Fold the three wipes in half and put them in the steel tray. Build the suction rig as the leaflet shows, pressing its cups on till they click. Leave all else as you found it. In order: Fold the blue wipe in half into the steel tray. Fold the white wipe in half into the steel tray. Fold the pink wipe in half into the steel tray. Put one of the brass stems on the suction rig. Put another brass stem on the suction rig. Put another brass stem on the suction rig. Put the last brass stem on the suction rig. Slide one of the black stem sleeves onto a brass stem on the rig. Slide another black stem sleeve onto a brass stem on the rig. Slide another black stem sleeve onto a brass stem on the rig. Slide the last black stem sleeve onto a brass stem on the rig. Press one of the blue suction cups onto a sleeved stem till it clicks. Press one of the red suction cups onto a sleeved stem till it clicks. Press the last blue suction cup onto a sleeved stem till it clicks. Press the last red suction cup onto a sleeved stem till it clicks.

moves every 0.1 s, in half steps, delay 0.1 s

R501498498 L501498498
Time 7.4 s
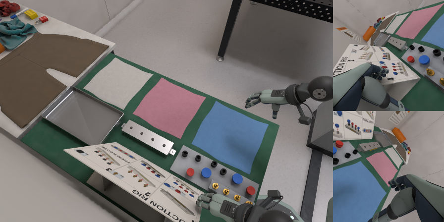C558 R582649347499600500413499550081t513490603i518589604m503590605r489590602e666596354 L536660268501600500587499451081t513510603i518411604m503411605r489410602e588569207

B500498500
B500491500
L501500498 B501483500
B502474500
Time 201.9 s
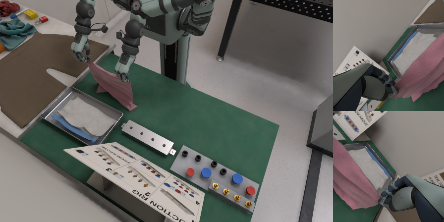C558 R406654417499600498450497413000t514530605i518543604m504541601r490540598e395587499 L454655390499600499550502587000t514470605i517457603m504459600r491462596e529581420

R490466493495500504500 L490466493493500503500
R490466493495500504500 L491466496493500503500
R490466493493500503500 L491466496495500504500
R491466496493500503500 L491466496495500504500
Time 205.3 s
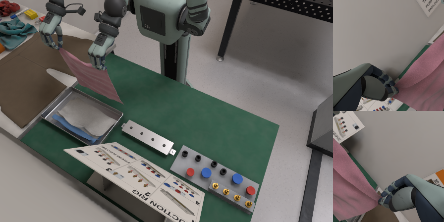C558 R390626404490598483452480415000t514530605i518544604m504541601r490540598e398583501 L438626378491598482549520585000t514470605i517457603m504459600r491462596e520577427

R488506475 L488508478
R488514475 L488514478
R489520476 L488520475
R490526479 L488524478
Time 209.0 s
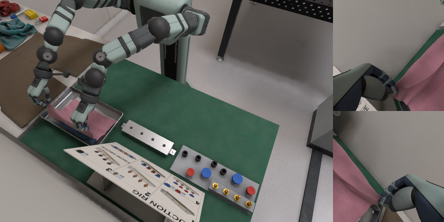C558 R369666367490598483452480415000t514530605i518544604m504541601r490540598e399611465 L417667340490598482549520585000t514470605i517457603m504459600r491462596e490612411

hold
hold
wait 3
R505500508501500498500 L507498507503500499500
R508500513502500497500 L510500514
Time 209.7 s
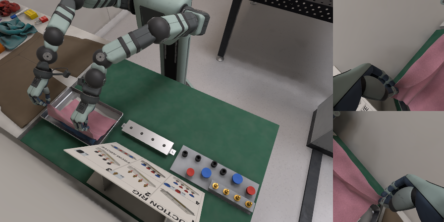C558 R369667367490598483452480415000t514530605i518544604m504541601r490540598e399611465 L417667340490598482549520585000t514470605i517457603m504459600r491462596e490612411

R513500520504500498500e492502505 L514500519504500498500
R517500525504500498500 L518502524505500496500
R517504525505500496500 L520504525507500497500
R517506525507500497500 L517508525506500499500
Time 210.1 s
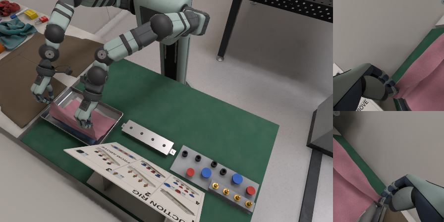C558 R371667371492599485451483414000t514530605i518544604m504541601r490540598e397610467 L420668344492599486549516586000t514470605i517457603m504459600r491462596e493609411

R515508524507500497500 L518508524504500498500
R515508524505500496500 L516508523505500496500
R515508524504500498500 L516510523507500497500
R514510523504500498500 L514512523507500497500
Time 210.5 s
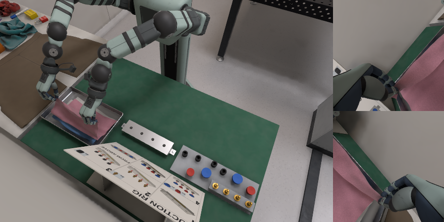C558 R375670376495599490451488414000t514530605i518544604m504541601r490540598e395608470 L423670349494599490549512586000t514470605i517457603m504459600r491462596e496606410

R515514522504500498500 L514512523
R515516522507500497500 L515516522504500498500
R514516523 L516516520505500496500e508506491
R512516522504500498500 L514516519504500498500
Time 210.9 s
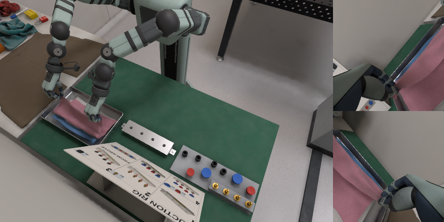C558 R377673381496600493451492413000t514530605i518543604m504541601r490540598e394607472 L426674354496600493549508587000t514470605i517457603m504459600r491462596e499604410

R511516519504500498500 L512518522504502498500
R511516519507500497500 L511518519505500496500
R511518519 L512518518505500496500
R512520518504500498500 L511522517506500499500
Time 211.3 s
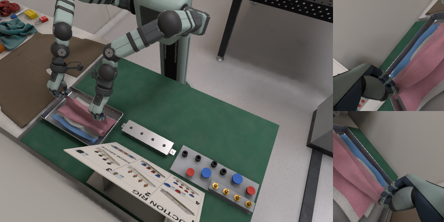C558 R380677385498600497451497413000t514530605i518543604m504541601r490540598e392607474 L428678358498600497550504587000t514470605i517457603m504459600r491462596e500604408

R511520517504500498500 L509520515506500499500
R508516513504500498500 L507516514
R506512509504500498500 L508512510501500498500
R505508508 L507508507501500498500
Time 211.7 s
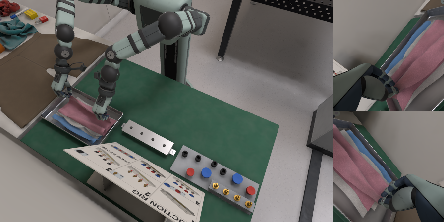C558 R381681388500600500450500413000t514530605i518543604m504541601r490540598e391608475 L429682361499600500550501587000t514470605i517457603m504459600r491462596e501605407

hold
R503500502
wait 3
R499492497 L499494497
R495486492 L495488492
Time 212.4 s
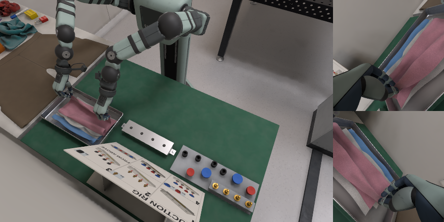C558 R382682388500600500450500413000t514530605i518543604m504541601r490540598e391608475 L430683362500600500550500587000t514470605i517457603m504459600r491462596e501605407

R493480486 L492482487
R492478480 L488478482
R491478477 L487476480
R489478476 L488476478
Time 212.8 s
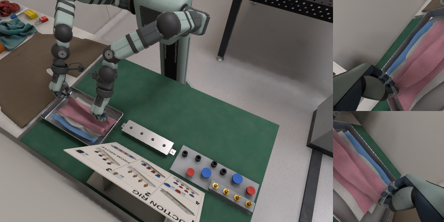C558 R380679385500600500450500413000t514530605i518543604m504541601r490540598e393608473 L428679359500600500550500587000t514470605i517457603m504459600r491462596e499606408

R486478477 L488478478
R489478476 L486480477
R488478475499502502500 L486480477499500502500
R488480475496502502500 L489480476498500503500
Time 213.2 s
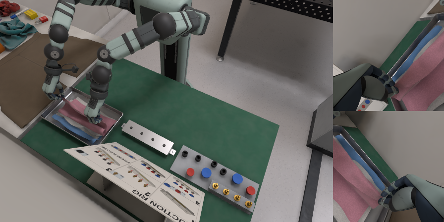C558 R377674380500600500451501413000t514530605i518543604m504541601r490540598e397608468 L424675353500600500550500587000t514470605i517457603m504459600r491462596e495608410

R486482477493500503500 L489480476495498504500
R486480477492500505500 L488480475492500505500
R488482475491500506500 L486482477491500506500
R486484474491500506500 L488484475491500506500
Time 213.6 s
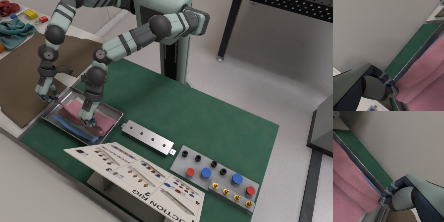C558 R374670374498600497450496413000t514530605i518543604m504541601r490540598e400610465 L421671347498600497550504587000t514470605i517457603m504459600r491462596e491611411

R486488474492500505500 L488490475492500505500
R486494474 L486496474
R484506473 L487504472499498502500
R486514477 L489512476
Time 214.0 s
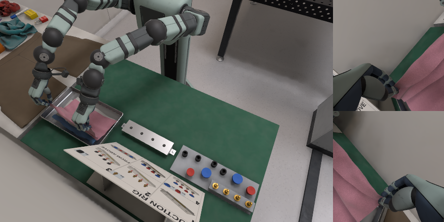C558 R370668367495600492450491414000t514530605i518543604m504541601r490540598e404614460 L418669341495600492550509586000t514470605i517457603m504459600r491462596e486617412

R497518493 L498518496e487534501
R510518514 L509518515
R516514530 L521514526497500501500
R519516534 L522518531
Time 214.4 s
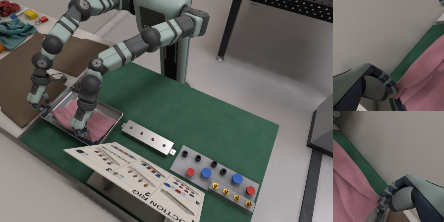C558 R369672365495600492450491414000t514530605i518543604m504541601r490540598e405618457 L416673338495600492549509587000t514470605i517457603m504459600r491462596e483622413

R518520531 L519520529
R517522525501500498500e477502516 L516522527504500498500
R515520524504500498500e481508511 L517522525507500497500
R516520527507500497500e487504508 L517518525
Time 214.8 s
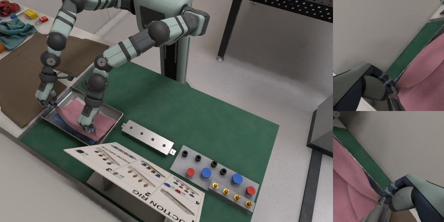C558 R372676371495600492450491414000t514530605i518543604m504541601r490540598e398614464 L419677345495600492549509587000t514470605i517457603m504459600r491462596e490615410

R516518527507500497500 L517518525504500498500
R517518525504500498500 L517520525505500496500
R516520527504500498500 L517520525507500497500
R516520527505500496500 L516520527507500497500
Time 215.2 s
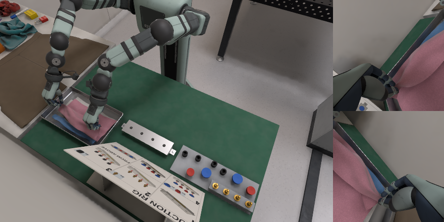C558 R375681376497600496450495414000t514530605i518543604m504541601r490540598e395614467 L423682350497600496549505587000t514470605i517457603m504459600r491462596e494612408

R515516524505500496500 L514516523
R513512520504500498500 L513514520504500498500
R509510515 L512510515
R507508512503500499500 L508506510
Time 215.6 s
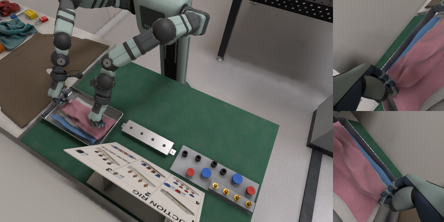C558 R377684381500600499450499414000t514530605i518543604m504541601r490540598e393613469 L425685354499600499549502587000t514470605i517457603m504459600r491462596e496611407

L506502506
hold
hold
L502500501
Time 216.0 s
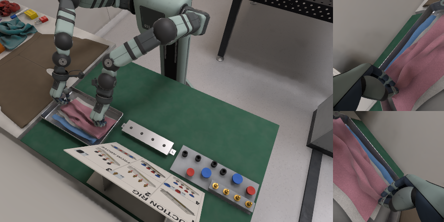C558 R378686382500600500450500414000t514530605i518543604m504541601r490540598e393613469 L426687356499600500549500587000t514470605i517457603m504459600r491462596e497611407

hold
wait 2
R504496505 L505496503
R505492508 L508492505501502498500
R504490512499498502500 L511490505
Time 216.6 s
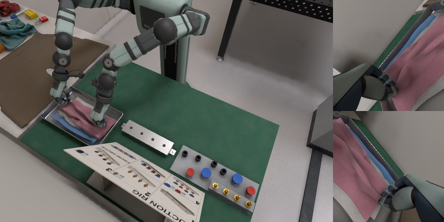C558 R379686383500600500450500413000t514530605i518543604m504541601r490540598e393613470 L426687356500600500550500587000t514470605i517457603m504459600r491462596e497611407

R506490513 L513490506
R507494514 L512494508
R507498514 L511498509
R507500514 L512500510
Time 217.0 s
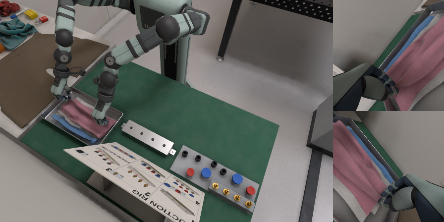C558 R380684385500600500451500413000t514530605i518543604m504541601r490540598e391611472 L428685358500600501550499586000t514470605i517457603m504459600r491462596e499609407

R507502514 L511502512
R507502514 L510502511
R507504512 L508504510e504508493
R505504510 L506504509
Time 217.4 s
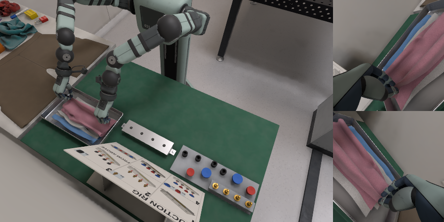C558 R381685388500600500451500413000t514530605i518543604m504541601r490540598e390611474 L430686360500600501550499587000t514470605i517457603m504459600r491462596e500607406

R505504508 L506504506
hold
hold
hold
R499492497 L499494497
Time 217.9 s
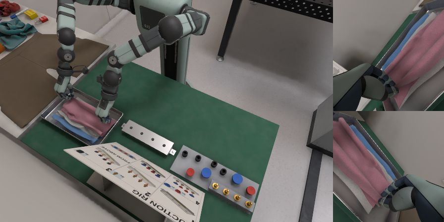C558 R381686389500600500451500413000t514530605i518543604m504541601r490540598e389611475 L431687361500600501550499587000t514470605i517457603m504459600r491462596e502608406

R497486493497500501500 L497486493497500501500
R495480490 L497480491496500502500
R493474486496500502500 L494474487495500504500
R492472483496500502500 L493472486495500504500
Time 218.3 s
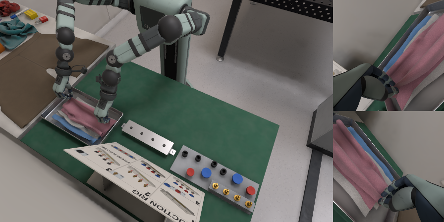C558 R380684387500600499451499413000t514530605i518543604m504541601r490540598e390610474 L430685359500600499550501586000t514470605i517457603m504459600r491462596e501607406

R490474482494500501500 L491474485494500501500
R490476482493500503500 L491476485493500503500
R490476482495500504500 L491478485495500504500
R490476482495500504500 L492476483495498504500
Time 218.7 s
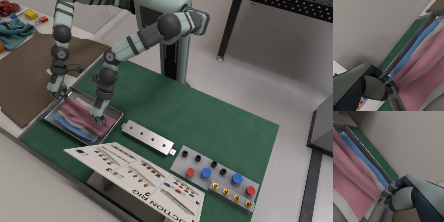C558 R378678383498600495451495413000t514530605i518543604m504541601r490540598e391609473 L427679355498600495550505586000t514470605i517457603m504459600r491462596e500606407

R490476482493500503500 L492476483493498503500
R489478481492500505500 L490478482492500505500
R489478481492500505500 L489478481492500505500
R490478479492500505500 L489478481492500505500
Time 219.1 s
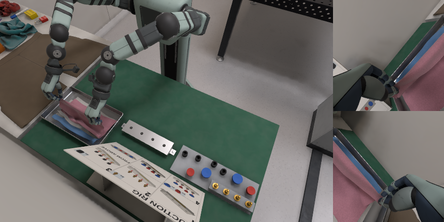C558 R375674378495599491451489414000t514530605i518543604m504541601r490540598e393609472 L425674351495599491549511586000t514470605i517457603m504459600r491462596e499606408

R490476479491502506500 L489476481490500505500
R488478478490500505500 L490476479488500507500
R488478478490500505500 L490478479490500508500
R488482478491500506500 L490484479491500506500
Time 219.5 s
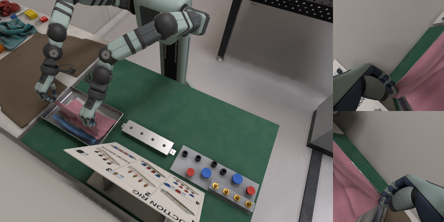C558 R372669373492598484451482415000t514530605i518543604m504541601r490540598e395609470 L422669346491598484549519585000t514470605i517457603m504459600r491462596e497607409

R488486478492500505500 L489486476492500505500
R488492478493500503500 L489490476
R488496478 L488494478497500501500
R488502478 L489502481
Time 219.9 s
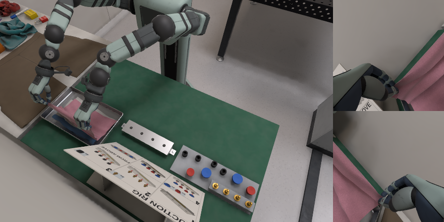C558 R369666368489597479452476416000t514530605i518544604m504541601r490540598e396611467 L419667340488597479548524584000t514470605i517457603m504459600r491462596e494610409

R490506482 L490506482499500502500
R494506487 L494508487
R498506492 L498506492
R499502497
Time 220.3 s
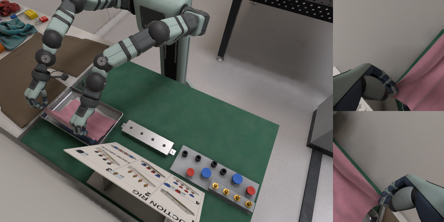C558 R367667363488597478452475416000t514530605i518544604m504541601r490540598e399615463 L416668336488597478548525584000t514470605i517457603m504459600r491462596e490615410

hold
hold
L503500502
hold
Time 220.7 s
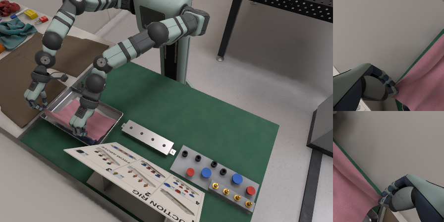C558 R366668362488597478452475416000t514530605i518543604m504541601r490540598e400616462 L416668335488597478548525584000t514470605i517457603m504459600r491462596e489616410

hold
hold
R502504504 L504504505
R504510505 L504510505
R504516505502502501500 L507516504
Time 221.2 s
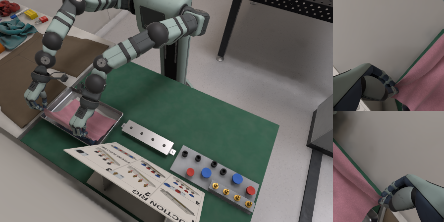C558 R366668362488597478452475416000t514530605i518544604m504541601r490540598e400616462 L416669335488597478548525584000t514470605i517457603m504459600r491462596e489617410

R506520506 L507520507
R508520510 L508520510503500499500
R508516513 L510516511
R511514517503500499500 L512516515504500498500
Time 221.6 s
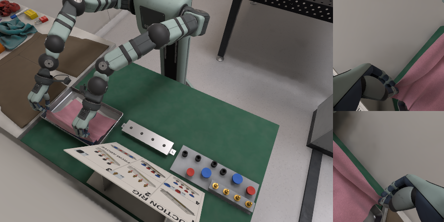C558 R367672363488597479451476416000t514530605i518543604m504541601r490540598e399617462 L416673336488597479548525584000t514470605i517457603m504459600r491462596e490617409

R511512519504500498500 L512514518505500496500
R513512520505500496500 L513514520505500496500
R512512522507500497500 L515512522505500496500
R512512522507500497500e492506505 L515512522507500497500
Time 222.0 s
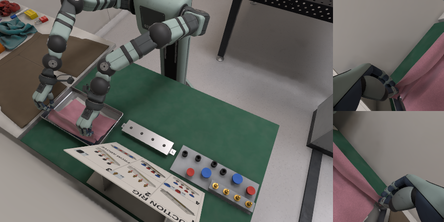C558 R369676367489598481451479416000t514530605i518543604m504541601r490540598e397616465 L418677340490598482549521585000t514470605i517457603m504459600r491462596e492615408

R513512520505500496500 L513512520506500499500
R513512520505500496500 L513512520504500498500
R513510520506498499500 L513510520505500496500
R515510522506500499500 L513510520505500496500
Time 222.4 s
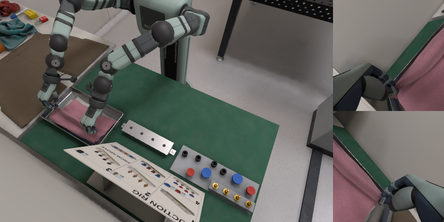C558 R371679371492599486450483415000t514530605i518543604m504541601r490540598e395615467 L421680344492599486549516586000t514470605i517457603m504459600r491462596e494613407

R512510522504500498500 L514510519504500498500
R513510520505500496500 L514510519504500498500
R513510520505500496500 L513510520504500498500
R513508520504500498500 L513510520507500497500
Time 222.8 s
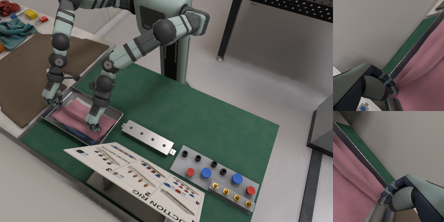C558 R374682376494599489450488414000t514530605i518543604m504541601r490540598e393614469 L423682348494599489549513586000t514470605i517457603m504459600r491462596e496612407

R512508522504500498500 L515510522507500497500e507504493
R513510520507500497500 L515510522505500496500
R513510520507500497500 L513510520505500496500
R515508522507500497500 L513508520506500499500
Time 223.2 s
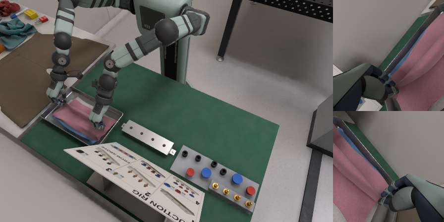C558 R376684380496600493450492414000t514530605i518543604m504541601r490540598e392613470 L426685352497600493550508587000t514470605i517457603m504459600r491462596e498611406

R514508523505500496500 L513508520506500499500
R513508520505500496500 L513508520505500496500
R511508519504500498500 L513510520505500496500
R511510517504500498500 L511510517504500498500
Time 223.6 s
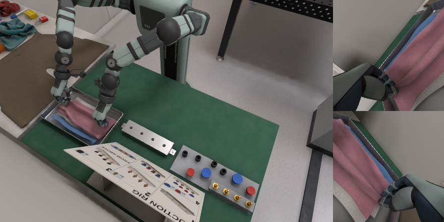C558 R378686384498600497450496413000t514530605i518543604m504541601r490540598e391613472 L428687356498600497550504587000t514470605i517457603m504459600r491462596e499610406

R509508515504500498500 L510508514504500498500
R508506513 L508506513
R506504509503500499500 L506504509
hold
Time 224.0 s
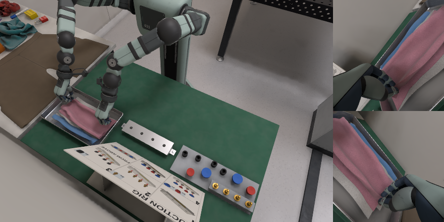C558 R380688387500600500450499413000t514530605i518543604m504541601r490540598e390612473 L430689360500600500550500587000t514470605i517457603m504459600r491462596e500609405

L503500502
hold
hold
R502500504t498500499i500506501m499508504r499509504 Lt499501500i501492503m499490506r499488506
Rt498496499i500511502m499514505r499512504 L502500504t499505499i501487503m498484506r499487506
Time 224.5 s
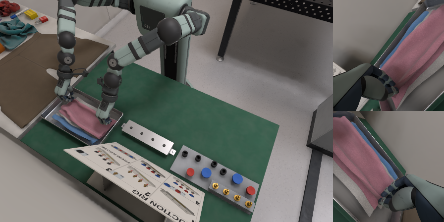C558 R381689388500600501450501413000t514530605i518543604m504541601r490540598e390612473 L430690360500600500550500587000t514470605i517457603m504459600r491462596e500609405

R502500504t498491499i500516501m499519504 L502502504t498510499i501482503m498479506r499484505
R504500505t499489500m500513501r500510501 Lt499510499m499488501r500490501
Rt500492500i500506500m500506500r500509500 L505500503t500507500i500495500m500496500r500491500
Lm501501499r500495500
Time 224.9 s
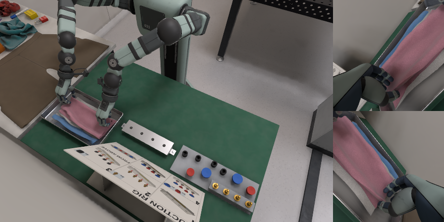C558 R381689388500600501450500413024t512522604i518558605m503559606r490554602e390612473 L431690361500600500550500587026t512478604i518440606m503440606r490445602e500609405

R503496502m500499500 L503494502
R502492501r500501500 L502490501
R502484501 L501484503
R502474504 L502476504
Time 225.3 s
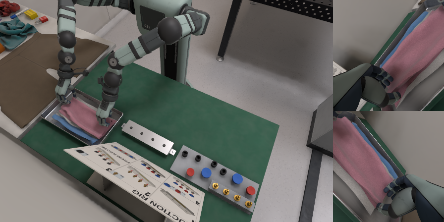C558 R381688388500600501450500413027t512520604i518559605m503559606r490559602e390612473 L431689361500600500550500587027t513480604i518441606m503441605r490441602e501609405

R504460505 L504462505
R505450508 L507450507
R511444517e501478517 L511444517
R517442528 L516442527
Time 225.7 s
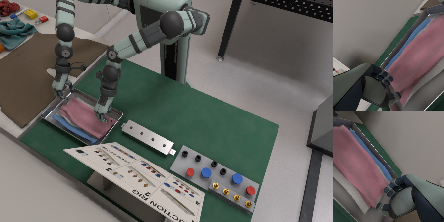C558 R382680389500600500450500413027t512520604i518559605m503559606r490559602e391608475 L431680362500600500550500587027t513480604i518441606m503441605r490441602e502604407

R523446539 L524446537
R529452547 L529452547
R529464550 L530464549
R527476546501500503500 L528474545
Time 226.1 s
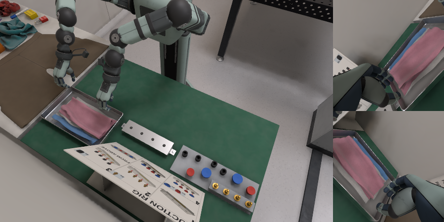C558 R387669398500600500450500413027t512520604i518559605m503559606r490559602e390601483 L436670371500600500550500587027t513480604i518441606m503441605r490441602e509595410

R519486534 L521486533e518490502
R513494520500500500500 L513494520
R506498509 L506498509
hold
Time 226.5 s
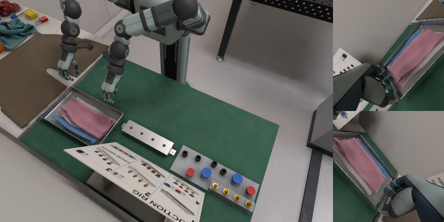C558 R390666404500600500450500413027t512520604i518559605m503559606r490559602e389598489 L440667377500600500550500587027t513480604i518441606m503441605r490441602e513592412

hold
R502494516t500498501i500502500m500502500r500502500
R501490532t500495501i500505500m500505500r500505500
R499484549t500492500i500508500m500509500r500509500
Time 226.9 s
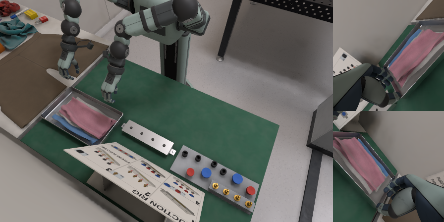C558 R390666406500600500450500413028t512519605i518560606m503560606r490560602e388597490 L440667377500600500550500587027t513480604i518441606m503441605r490441602e514591412

R498478561t500490500i500510500m500511500r500511500
R499478567t500488500i500511500m500511500r500512500
R499478567t500488500i500512500m500511500r500511500e483504556
R499478564t500488500i500512500m500511500r500511500
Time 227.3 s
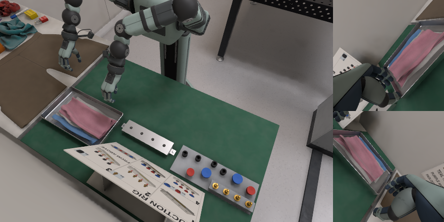C558 R390662419500600500450500413052t512507605i518571606m503572606r489573602e385596502 L440667377500600500550500587027t513480604i518441606m503441605r490441602e514591412

R499478564t500488500i500512500m500512500r500510500 L502500501
R498478565t500488499i500511499m500512500r500512500
R499478564t500491498i500508498m501509499r500507500
R499480559r500506500
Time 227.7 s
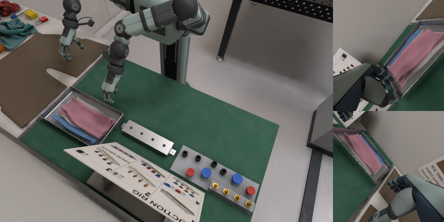C558 R389657433500600500450500413081t512493604i518587605m503586606r489586602e382597515 L440667377500600500550500587027t513480604i518441606m503441605r490441602e514591412

R500482550
R501486539m500501500
R501492527i500503499
R501496513
